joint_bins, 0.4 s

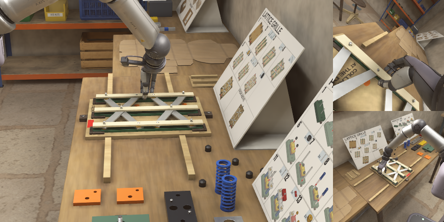R joints 123 10 9 87 38 -41 -106, 511 -67 37, -12 3 -99, 27 96 -1, 28, tips 12 19 105, 18 60 106, 3 60 106, -10 60 102. Torso joints 727. Base. Camera 70 -1491 628, 31 86 -40, 94 -33 1

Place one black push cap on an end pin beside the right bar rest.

143 126 125 133 125 121 137 90 128 128 128 128 128 128 128 128 128 128 128 128 128 128 128 128
